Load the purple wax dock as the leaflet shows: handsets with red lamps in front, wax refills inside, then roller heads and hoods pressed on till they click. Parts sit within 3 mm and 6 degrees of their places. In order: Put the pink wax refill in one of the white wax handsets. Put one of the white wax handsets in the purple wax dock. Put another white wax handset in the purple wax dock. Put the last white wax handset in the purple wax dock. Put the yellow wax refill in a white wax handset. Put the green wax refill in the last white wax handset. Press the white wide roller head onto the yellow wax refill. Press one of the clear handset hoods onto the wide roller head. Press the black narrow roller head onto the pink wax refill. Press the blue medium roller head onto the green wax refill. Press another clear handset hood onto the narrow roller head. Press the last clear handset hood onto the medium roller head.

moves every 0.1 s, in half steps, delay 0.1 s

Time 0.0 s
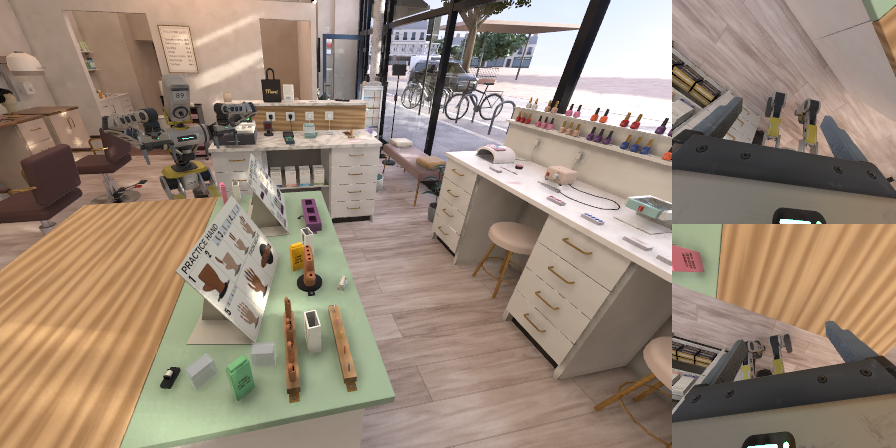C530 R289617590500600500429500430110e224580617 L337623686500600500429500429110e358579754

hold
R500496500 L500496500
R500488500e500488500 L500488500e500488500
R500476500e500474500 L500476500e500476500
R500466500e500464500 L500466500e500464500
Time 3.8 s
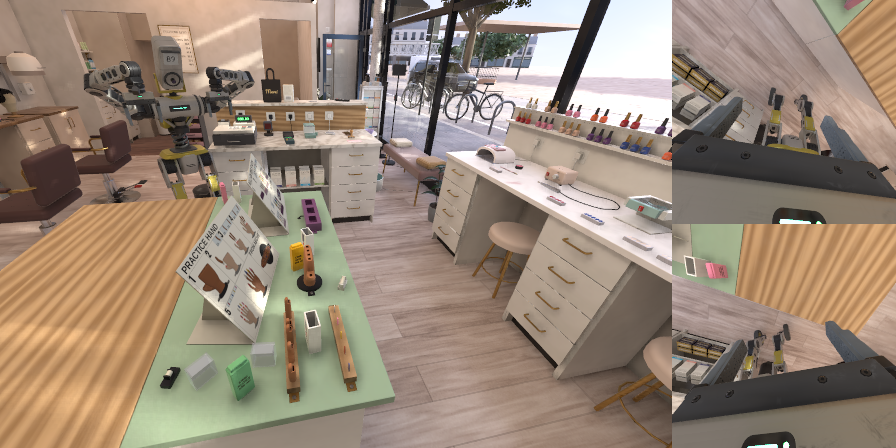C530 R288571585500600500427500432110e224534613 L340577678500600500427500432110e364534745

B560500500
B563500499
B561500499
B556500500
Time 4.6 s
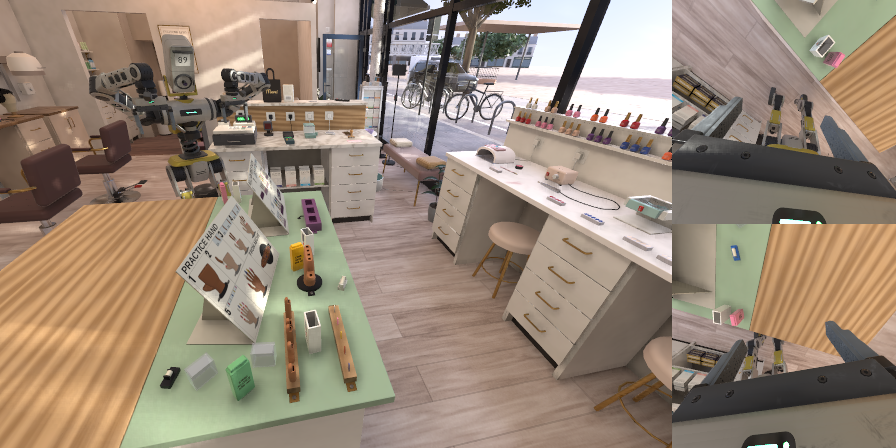C530 R320572550500600500427500432110e256534579 L372578644500600500427500432110e395534711

hold
hold
hold
hold
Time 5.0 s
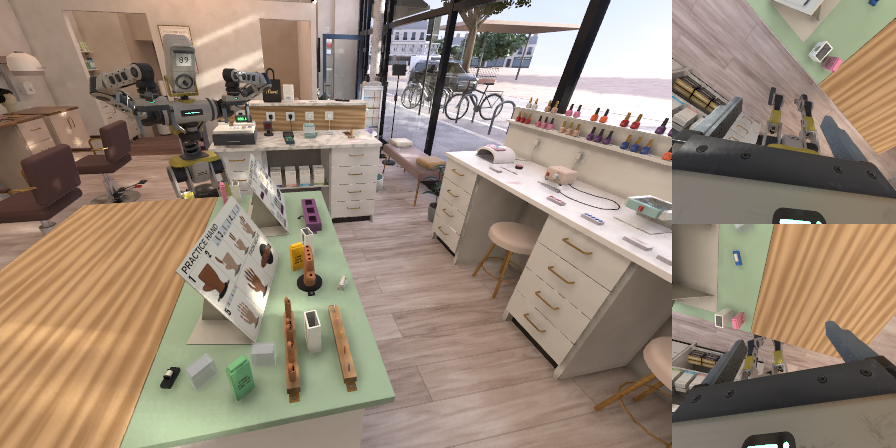C530 R321571549500600500427500432110e257534577 L373577642500600500427500432110e397534709

hold
hold
R507508508500502500500
R516520518500504500460
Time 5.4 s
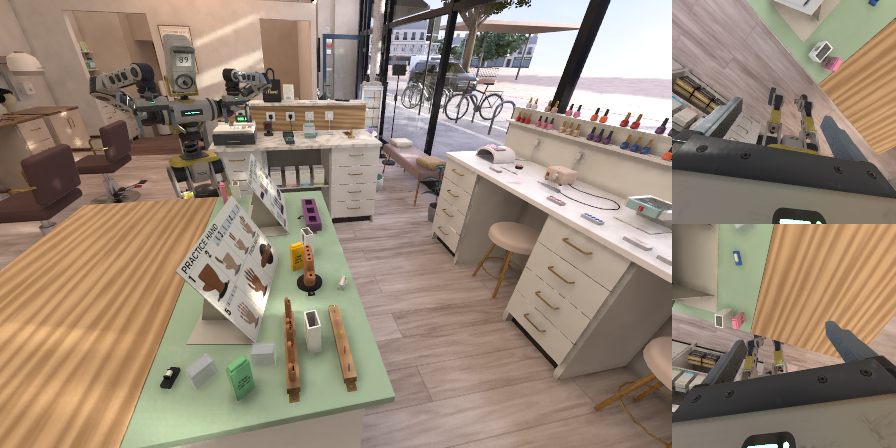C530 R321571549500600500427500432110e257534577 L373577642500600500427500432110e397534709

R532538536500508500460
R546556553500512500460
R561576569500516500472
R571592581500520500500e544512501
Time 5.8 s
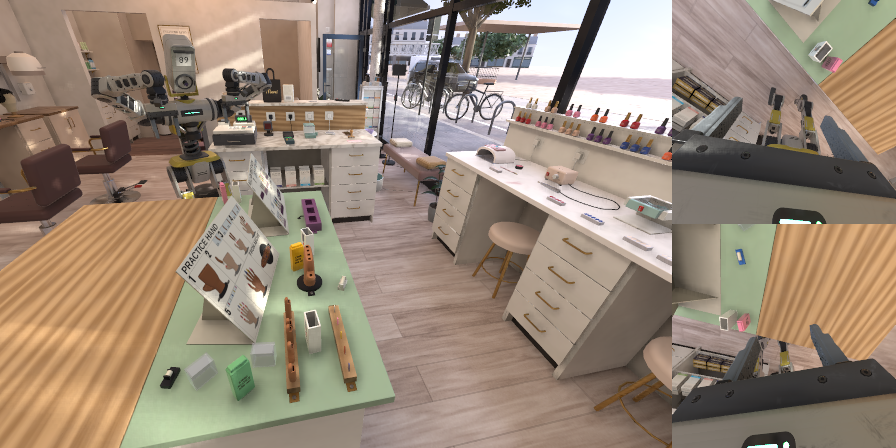C530 R328579556500600500423500436070e260536576 L373577642500600500427500432110e397534709

R575604588500520500500e556516504
R575608588500520500500e568522507
R574610587502520499500e576530511
R577610587500520497500e585534518
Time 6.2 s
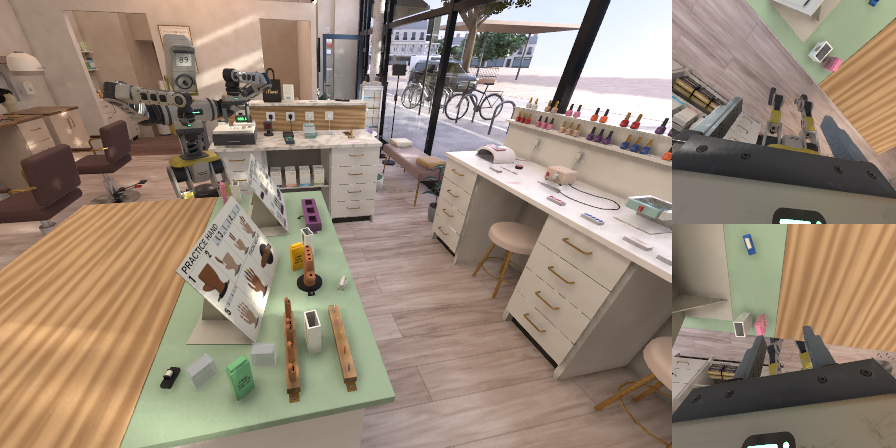C530 R345603576499600500413499450052e276541578 L373577642500600500427500432110e397534709

R577610587500522497500
R575608586499520498500
R569606578500518500500
R559600568502516499500
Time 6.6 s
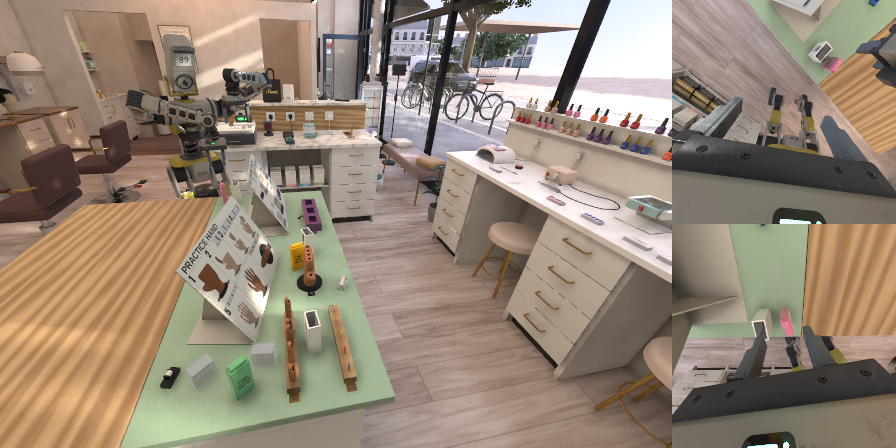C530 R359624592499600500408499462052e291548583 L373577642500600500427500432110e397534709

R546584550500512497500
R531566532499508498500
R516544515
R505528503
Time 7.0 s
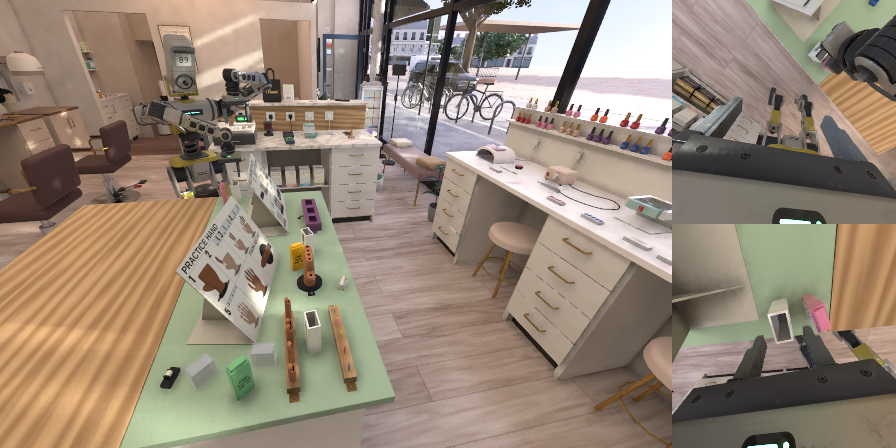C530 R369643605499600500404499471052e305561590 L373577642500600500427500432110e397534709

R502512499
hold
hold
hold
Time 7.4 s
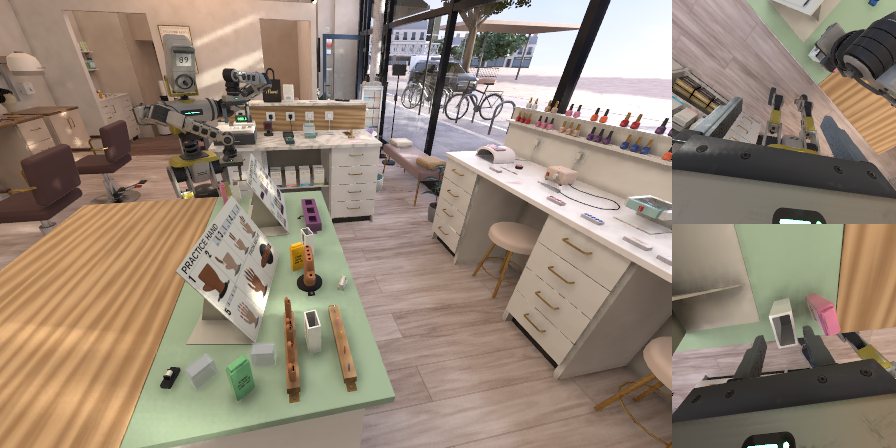C530 R369646605500600500404500471052e305562591 L373577642500600500427500432110e397534709

hold
R499494498
R496490498
R479490494502494499500e484478488
R461494489500486500496e472478477
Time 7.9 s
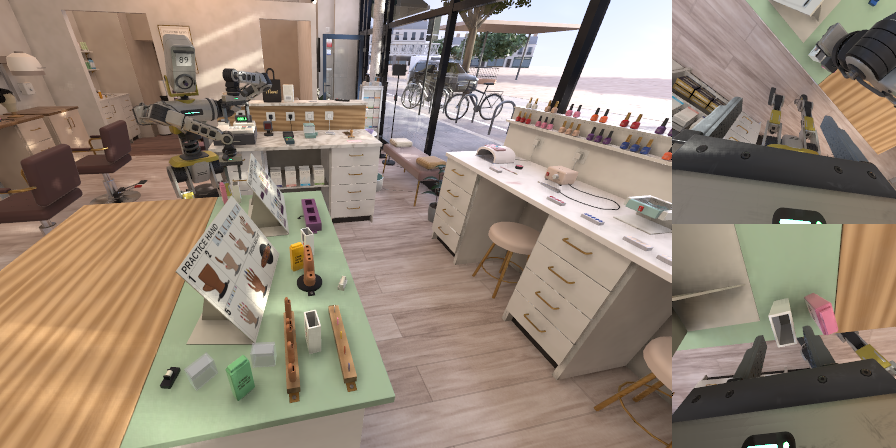C530 R369645604500600500404500470052e304561590 L373577642500600500427500432110e397534709

R442496479500480500500e456478465
R435498477500476500500
R446498481500480500500
R465500491500486500500
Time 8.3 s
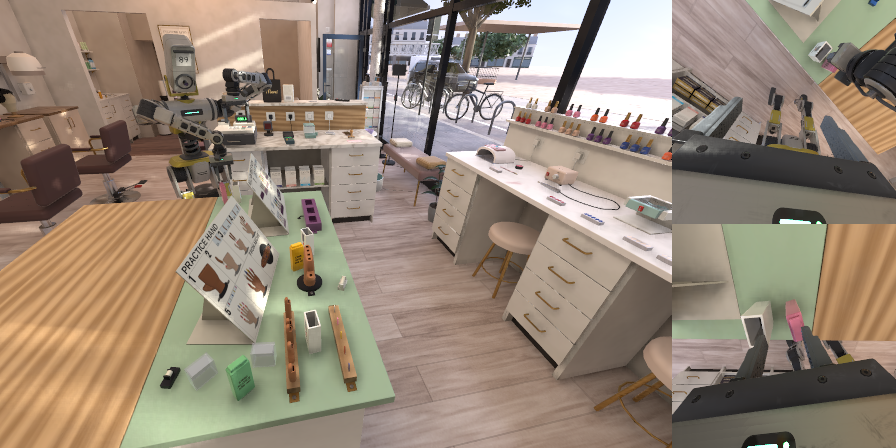C530 R357644600500600500410500457048e296556583 L373577642500600500427500432110e397534709

R483500496
hold
hold
hold
hold
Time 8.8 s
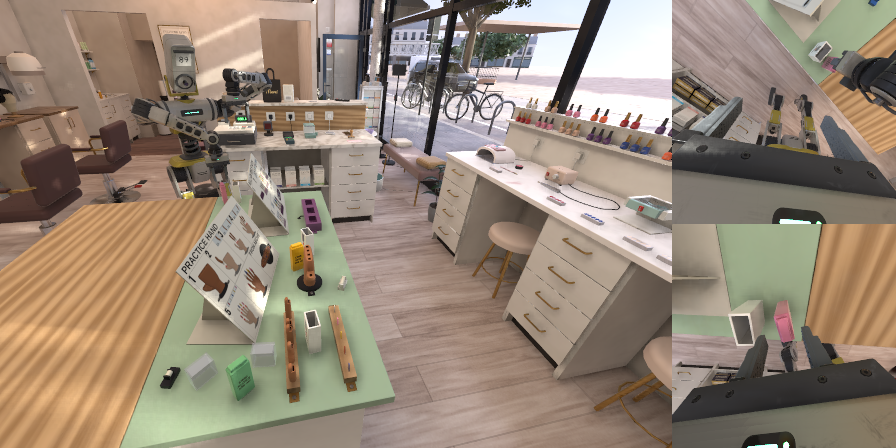C530 R353644599501600500412500453048e292555581 L373577642500600500427500432110e397534709

R500510500
R497520500500498500500
R497530500
R500536500
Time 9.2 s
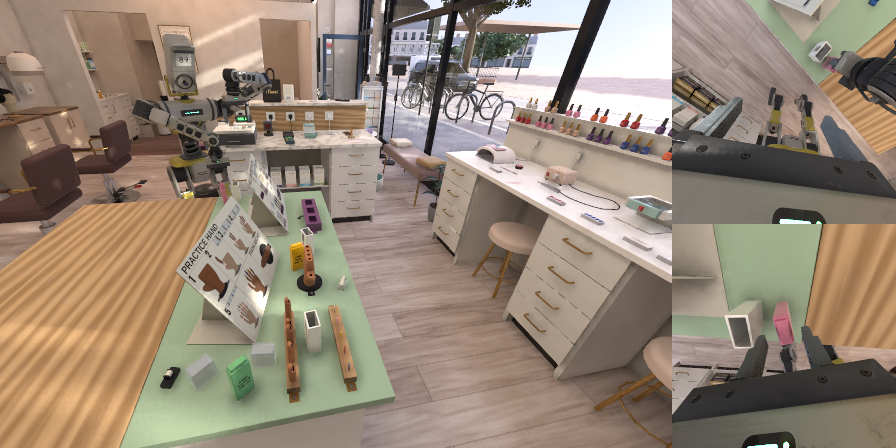C530 R353647599500600500412500452048e293557581 L373577642500600500427500432110e397534709

R500538500
R499532498
R500522500
R500512500500500500460 L500500500500502500500
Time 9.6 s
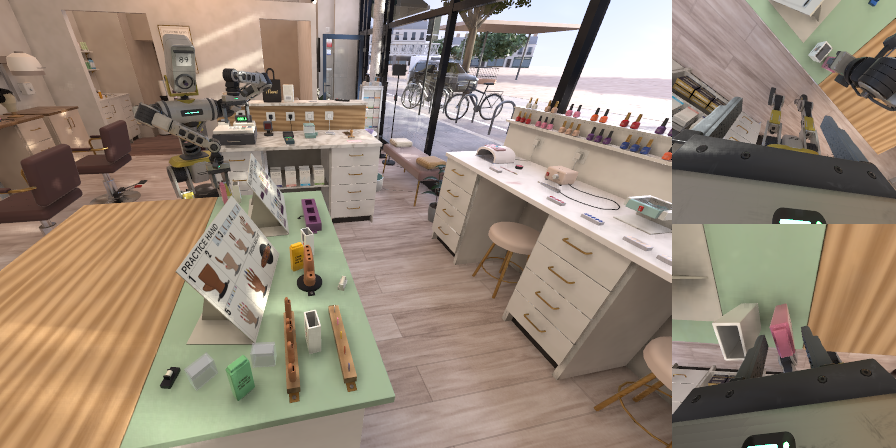C530 R353654599500600500412500452048e294562581 L373577642500600500427500432110e397534709

R500504500500500500460 L500500497500508500500
R500502500500500500464 L499500493500518500460
L498500486500536500460
L498500480500554500460
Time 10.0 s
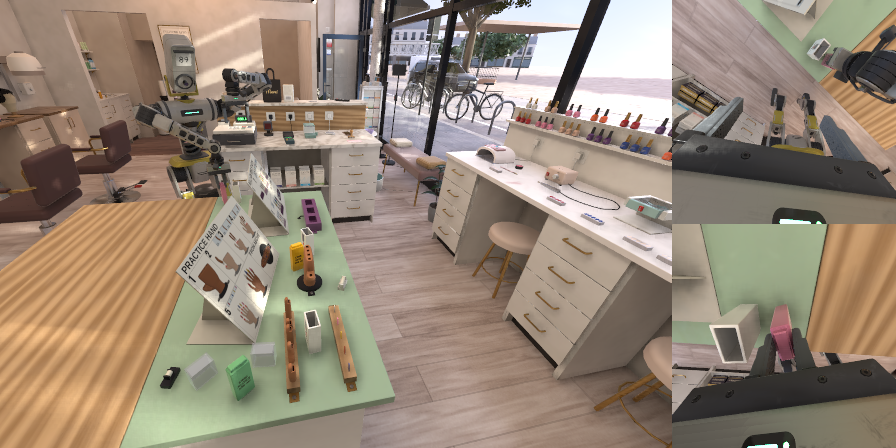C530 R353655599500600500412500452023e294562581 L373577641500600500420500439092e397534708

L497502476500572500481
R500498500 L496502471500582500500e499512469
R500484500 L496510469500586500500e498512467
R500462500 L496518469500588500500e501518467
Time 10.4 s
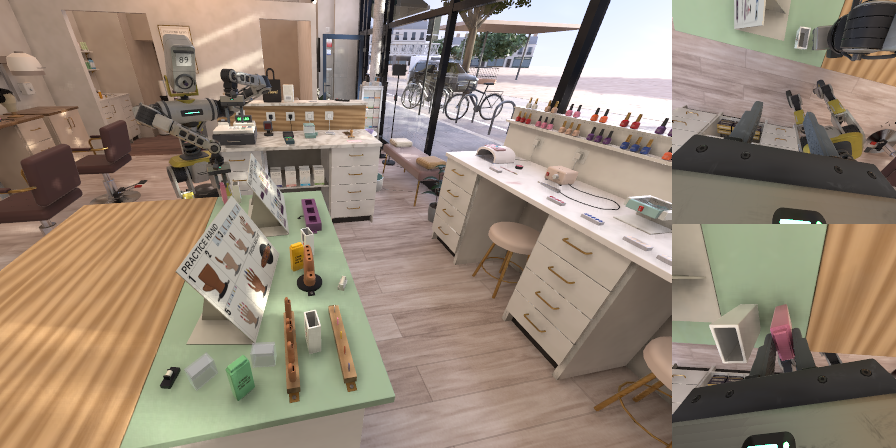C530 R353655599500600500412500452023e294562581 L372578635500600500401500489058e397537702

R495426497 L498532470500588500500e505528469
R486398491 L498546470500588500500e506534468
R467380478 L496560469499586498500e506538468
R447374464 L495568467499586498500e506542471
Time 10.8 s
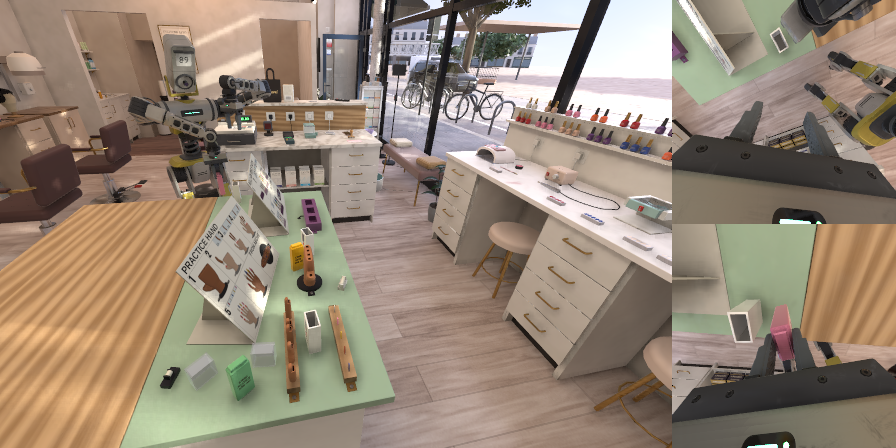C530 R350634597501600500412500452023e286550579 L372588628500600500419500558058e398544694

R425370451e398432483 L496574469500588500500e505544472
R412370442e382440487 L496574469500588500500e503544473
R402372437e376454492 L498574470500588500500e502544472
R402374437e382466499 L495574470500588500500e500544473
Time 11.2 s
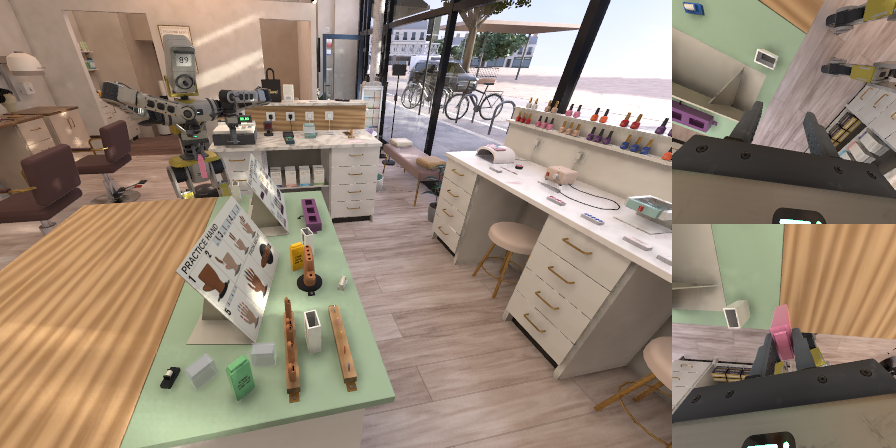C530 R332607585501600500412501452023e261537576 L371603621500600501470500596058e399554687

R412378442e400476508 L496574469498588501500e497542473
R427386453e426482512 L498574470498588501500
R448414465e452486513 L498574470499588498500
R467446478 L496574469499588498500
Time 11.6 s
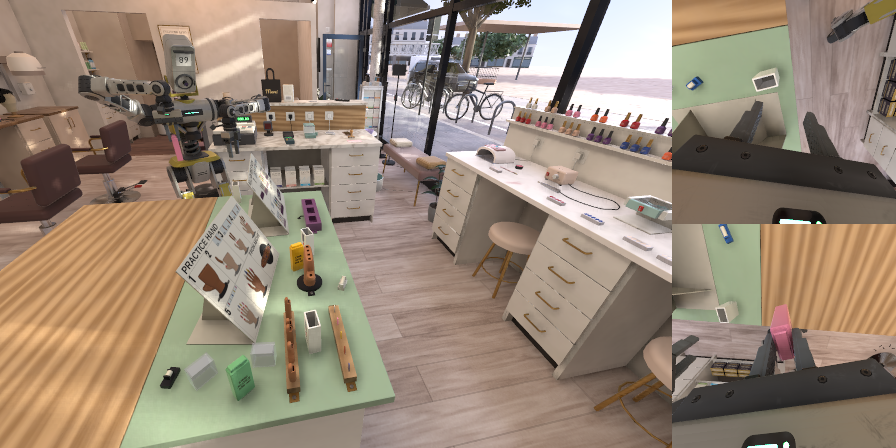C530 R317585576501600500412501452023e246534577 L370617615500600500527500596058e398561683

R485476489 L496574469500586500500
R496492495 L498574470500586500500
L497572473498582501500
L497568476498572501500e486534481
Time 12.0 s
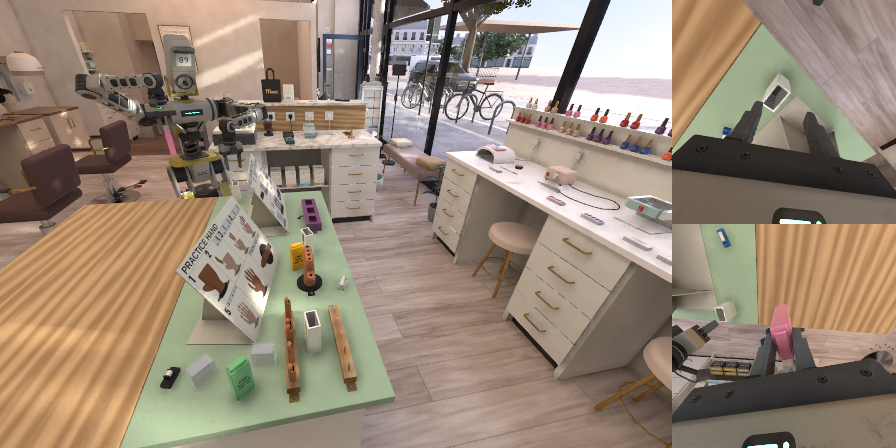C530 R314580574500600500412500452023e242532578 L370633609500600501579500562058e395570676

L498558480499554498500e486522481
L498546486499538498500
L499532493500520500500
L500518500
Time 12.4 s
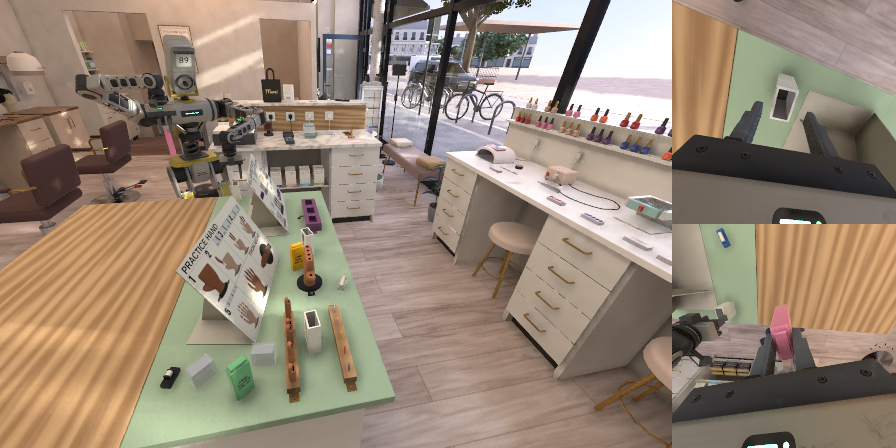C530 R314581574500600500412500452023e243533578 L369645605500600500596500529058e392576672

L500508500
L500502500
hold
hold
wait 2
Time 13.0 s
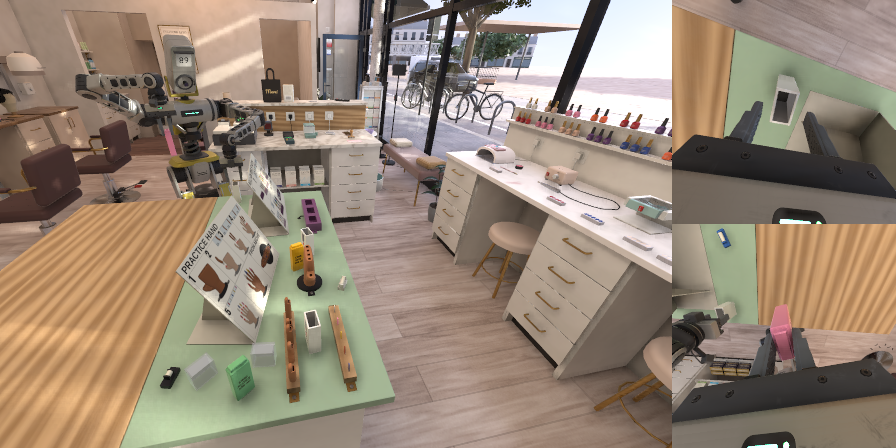C530 R315580574500600500412500452023e243533578 L369647605500600501596500529058e392578672

L500508500
L502520499497500500500
L502532499
L500540500
L499540498
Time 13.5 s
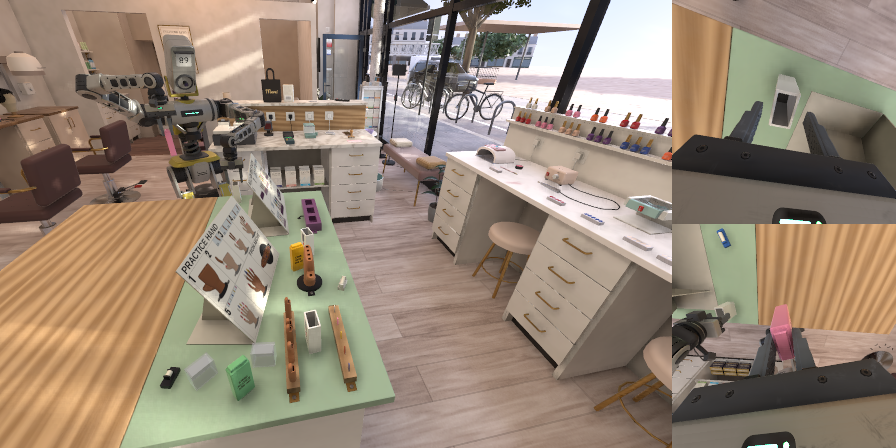C530 R315580574500600500412500452023e243533578 L369652605500600499596500529058e391581672

L500534500
L500522500
L498514501500500500460
L500506500500500500460
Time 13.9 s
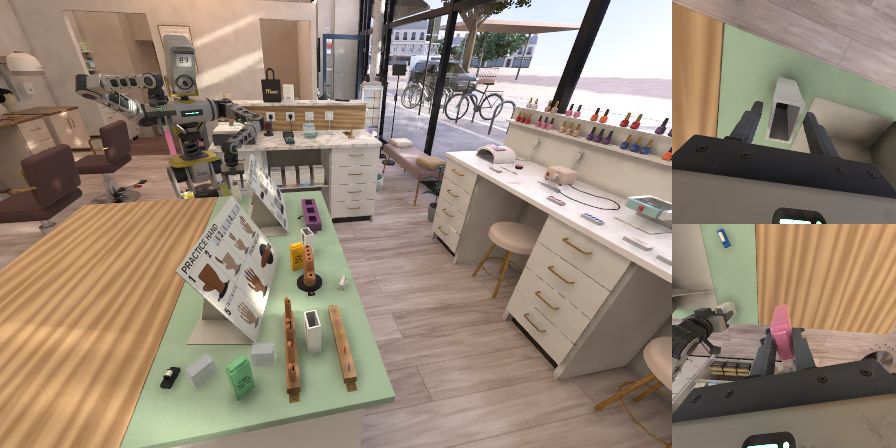C530 R315580574500600500412500452023e243533578 L369657605500600499596500529058e391584671

L500502500500500500460
L500500500500500500490
L500498500500500500490
L500482500500500500490
